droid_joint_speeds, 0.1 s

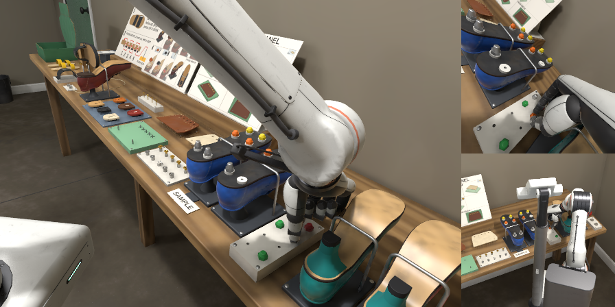R joints -12 22 110 41 45 -107, 579 240 43, -1 -1 -100, 37 93 -1, 0, tips 21 51 176, 23 79 178, 9 62 100, -14 58 88, -30 56 80. Torso joints 439. Base. Camera 458 -233 458, -4 88 -48, 100 8 6

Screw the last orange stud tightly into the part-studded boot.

[0.00, -0.03, -0.01, -0.04, 0.02, 0.04, 1.00, 0.000, 0.000, 0.000, 0.000, 0.000, 0.000, 0.000, 0.000, 0.000, 0.000, 0.000, 0.000, 0.000, 0.000, 0.000, 0.000, 0.000, 0.000, 0.00]
